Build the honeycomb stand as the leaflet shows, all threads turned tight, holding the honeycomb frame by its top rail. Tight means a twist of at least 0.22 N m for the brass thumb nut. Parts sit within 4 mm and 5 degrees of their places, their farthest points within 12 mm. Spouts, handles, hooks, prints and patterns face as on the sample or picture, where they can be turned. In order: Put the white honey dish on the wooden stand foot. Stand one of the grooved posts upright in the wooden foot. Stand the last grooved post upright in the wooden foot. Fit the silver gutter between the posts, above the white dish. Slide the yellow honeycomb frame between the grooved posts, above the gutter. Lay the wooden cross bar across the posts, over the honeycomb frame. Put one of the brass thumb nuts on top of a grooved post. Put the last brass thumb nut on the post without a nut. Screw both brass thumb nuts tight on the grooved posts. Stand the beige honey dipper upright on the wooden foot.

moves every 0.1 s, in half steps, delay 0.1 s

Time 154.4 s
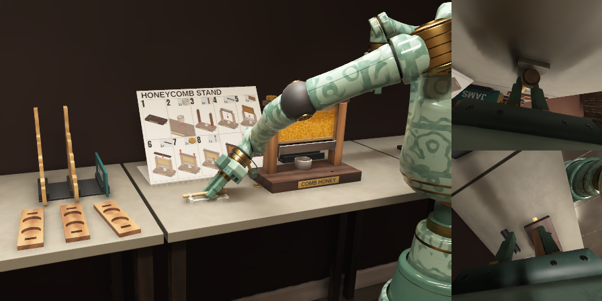C516 R625556634500600500516500401047e689514666 L486623557435571472539500408008e542544515

hold
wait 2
L502484498502498498500
L508466498504496494500
L538454496510492478500
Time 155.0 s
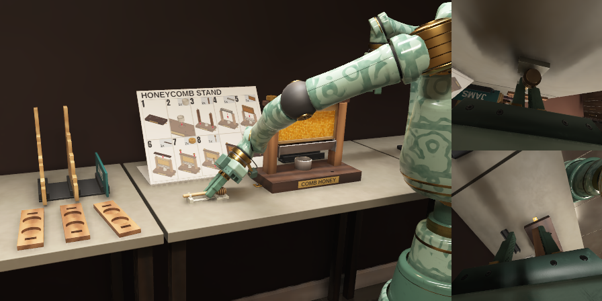C516 R625556634500600500516500401047e689514666 L486621557436572473540500408007e540542513

L574450493518486460500e466452444
L604452493522482452500e470452436
L622458493524482452500e478464436
L632466495524484456500
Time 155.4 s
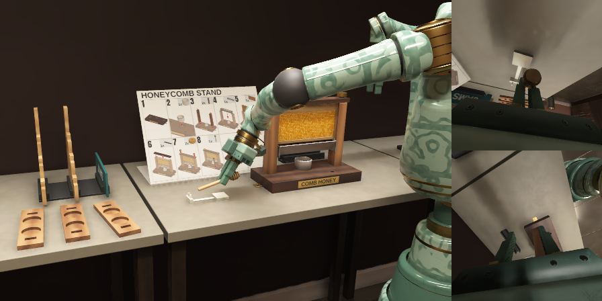C516 R625556634500600500516500401047e689514666 L503611556461589479548500412007e534533500

L636470497522486458500
L636474501520486464500
L634474509520488468500
L632478521516490474500
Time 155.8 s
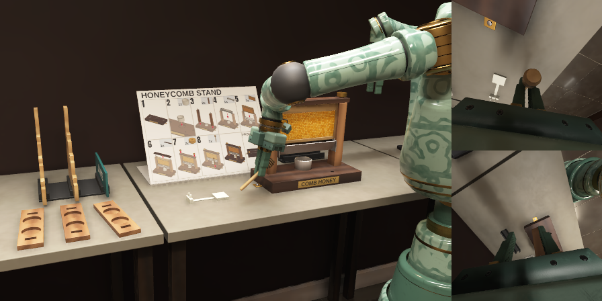C516 R625556634500600500516500401047e689514666 L527605556485598490556500417007e533531492

L628480533512492480500
L624484549512492482500
L618484565516492478500
L609482583524488468500
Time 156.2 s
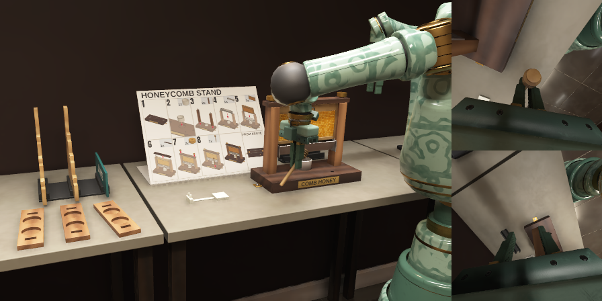C516 R625556634500600500516500401047e689514666 L557601564503600501562499421007e534532497

L601480597534484460500
L593476607542480456500
L585474613548478454500
L575478609550478454500
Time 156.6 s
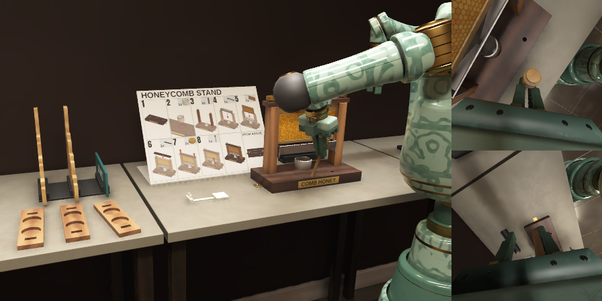C516 R625556634500600500516500401047e689514666 L578596585529592527571499429007e538542502

L563488596548478460500
L540504562534484474500
L518516530520492486500
L506514512
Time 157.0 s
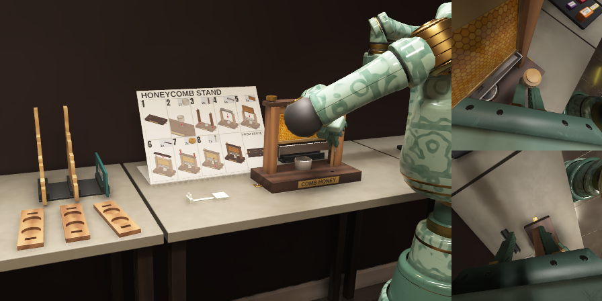C516 R625556634500600500516500401047e689514666 L589594601543573553579498438007e544552502

hold
hold
hold
L500502498
L500506498
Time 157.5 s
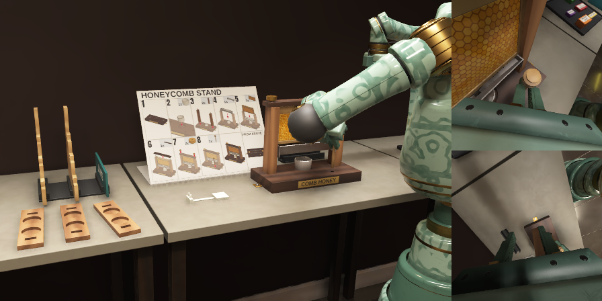C516 R625556634500600500516500401047e689514666 L589596603544570556579499439007e545555502

L500508498
L502508500500498502500
L502510500
L502510500
